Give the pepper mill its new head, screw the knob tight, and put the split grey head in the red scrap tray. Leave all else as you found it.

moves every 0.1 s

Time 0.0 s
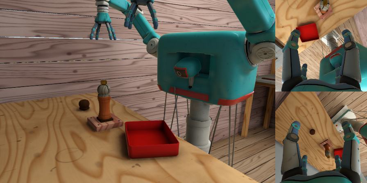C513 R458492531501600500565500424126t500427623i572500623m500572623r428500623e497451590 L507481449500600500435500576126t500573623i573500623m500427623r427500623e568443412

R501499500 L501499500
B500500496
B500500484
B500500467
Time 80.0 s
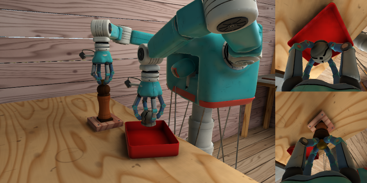C513 R468538459501600499587500549019t500485622i518500623m500517623r486500623e483487530 L514560417500600499473501596050t500533622i533500623m500469623r469500623e550478361

R501498500501555500500 Li476492491m500524491r522494492
R502498500500555500500m501469479e499501499 Li476492491r522493492
R501498501500555500500m501469479 Li476492491r522493492
R501498501500555499500m501469479 Li476492491r522493492
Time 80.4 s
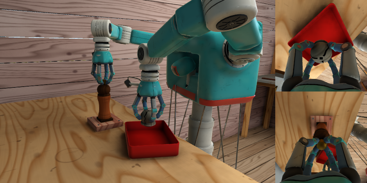C513 R468538459500600500595500469019t500485622i518500623m500517623r486500623e483486530 L514559417500600499473501596050t500533622i533500623m500469623r469500623e549477361

R501498500500555499500m501469479 Li476492491r522493492
R501498500500555500500m501469479 Li476492491r522493492
R501498501500555500500m502469479 Li476492491r522493492
R501498501500551499500t500514493i479500489m501480489r520500488 Li476492491r522493492
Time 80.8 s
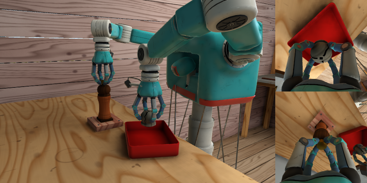C513 R468538459500600499542499409019t500485622i518500623m500517623r486500623e483484530 L514560417500600499473501596050t500533622i533500623m500469623r469500623e549477361

R501498500500541499500t500502499i496500499m500496499r504500499 Li476492491r522493492
R501498500500519500500t500499500i501500500m500501500r499500500 Li476492491r522493492
R501498500500483501500t500498500i502500500m500502500r498500500 Li476492491r522493492
R501498500500455501500t500497499i503500499m500503499r497500499 Li476492491r522493492
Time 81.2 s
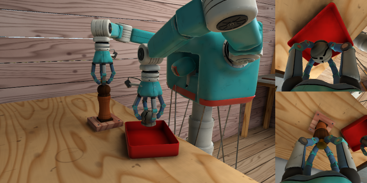C513 R468537458500600499538499407024t500482623i521500623m500520623r483500623e483484530 L514560417500600499473501596050t500533622i533500623m500469623r469500623e549477361

R501499500500446500500t500494499i506500499m500505499r492500499 Li476492491r522493492
R501499500500445500500t500493500i506500500m500506500 Li476492491r522493492
R501499501500445501500i504500500m500504500 Li476492492r522493492
R501498501500445501500t500498501i501500501 Li476492492r522493492
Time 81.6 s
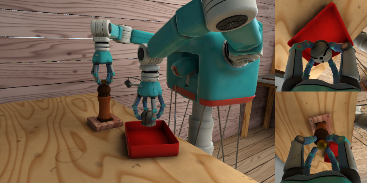C513 R468538458501600500590499456035t500476623i526500623m500524623r477500623e483486530 L514560417500600499473501596050t500533622i533500623m500469623r469500623e549477361

R501498500500445501500 Li476492491r522493492
R501499500500445501500i499500500 Li476492491r522493492
R501499500500444500500 Li476492491r522493492
R501498500500444500500 Li476492491r522493492
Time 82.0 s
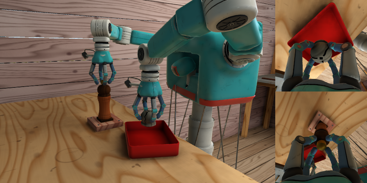C513 R468537458501600500588499547036t500476623i525500623m500525623r475500623e483487530 L514560417500600499473501596050t500533622i533500623m500469623r469500623e549477361

R501498501499445501500 Li476492491r522493492
R501499501499445501500 Li476492491r522493492
R501499500500445500500 Li476492491r522493492
R501498500500445500500 Li476492491r522493492
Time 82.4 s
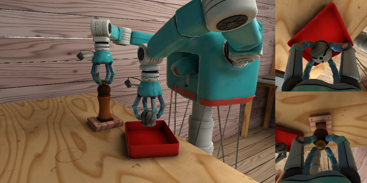C513 R468538458501600500524500597035t500476623i525500623m500525623r475500623e483488530 L514560417500600499473501596050t500533622i533500623m500469623r469500623e549477361

R501498500500445501500 Li476492491r522493492
R501499501500445501500 Li476492491r522493492
R502499500500445500500 Li476492491r522493492
R501499500499445500500 Li476492491r522493492
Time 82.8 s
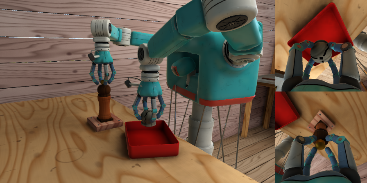C513 R469537458501600500444500583035t500476623i525500623m500525623r475500623e483489529 L514560417500600499473501596050t500533622i533500623m500469623r469500623e549477361

R501498500499445501500 Li476492491r522493492
R501498501500444501500 Li476492491r522493492
R501499500500444500500 Li476492491r522493492
R501499500500445500500 Li476492491r522493492
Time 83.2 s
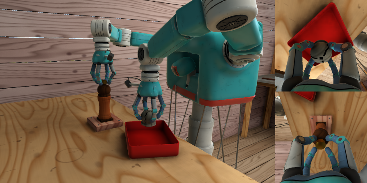C513 R468538458501600500401501514035t500476623i525500623m500525623r475500623e482490530 L514560417500600499473501596050t500533622i533500623m500469623r469500623e549477361

R501498500500445501500 Li476492491r522493492
R501498500500445501500 Li476492491r522493492
R501499500500445500500 Li476492491r522493492
R501499501500445500500t500505500i495500500m500496500r504500500 Li476492491r522493492
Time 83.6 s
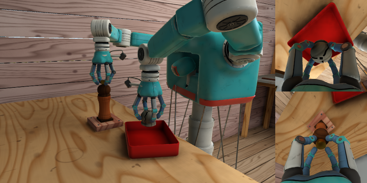C513 R468538458501600500423500436035t500476623i525500623m500525623r475500623e482490529 L514560417500600499473501596050t500533622i533500623m500469623r469500623e549477361

R501498501499445501500 Li476492491r522493492
R501498501499453501500t500505500 Li476492491r522493492
R501499500500475500500t500505500i495500500m500496500r504500500 Li476492491r522493492
R501499500501493500500t500505500i499500500m500496500r504500500 Li476492491r522493492
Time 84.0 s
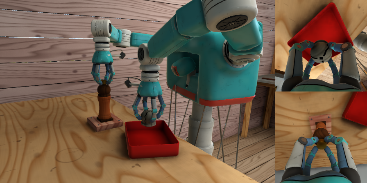C513 R468538458501600500466500406025t500481624i520500623m500520623r480500623e482491530 L514560417500600499473501596050t500533622i533500623m500469623r469500623e549477361

Rt500501500 Li476492491r522493492
R501499500500500500500m500496500r504500500 Li476492491r522493492
Rm500501500r504500500 Li476492491r522493492
Rm500501500r504500500 Li476492491r522493492
R501498500500504500500t500505498i494500498m500494498r505500498 Li476492491r522493492
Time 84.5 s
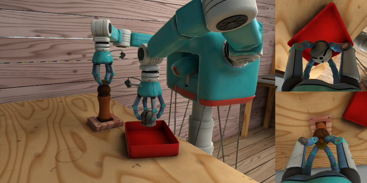C513 R468538458500600500467500406024t500481624i521500623m500519623r483500623e482491529 L514560417500600499473501596050t500533622i533500623m500469623r469500623e549477361

R501498500500515500500t500518491i476500487m500476487r521500487 Li476492491r522493492
R501499500500529500500t500527483i464500474m500464474r533500474 Li476492491r522493492
R501498500500542500500t500527481i463500471m500464472r534500472 Li476492491r522493492
R500498501500551500500r532500474 Lt500485495i476492491r522493492
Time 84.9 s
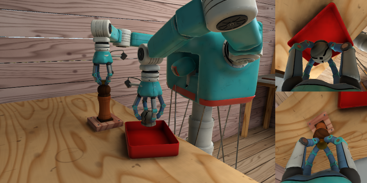C513 R469538458501600500432500427018t500484622i519500623m500516622r487500621e482491529 L514560417500600499473501596050t500533622i533500623m500469623r469500623e549477361

R500498501500555500500i463500471r531500475 Li476492491r522493492
R501498500500555500500t500525483 Li476492491r522493492
R501498500500555500500 Li476492491r521493492
R501498500500555500500 Li476492491r521493492
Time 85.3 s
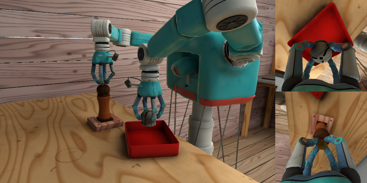C513 R468538459500600500401500511018t500485622i519500623m500516622r487500621e482490530 L514560417500600499473501596050t500533622i533500623m500469623r469500623e549477361

R501498500500555499500 Li476492491r521493492
R501498500500556499500 Li476492491r521493492
R501498501500556500500 Li476492491r521493492
R501498501501555500500 Li476492491r521493492
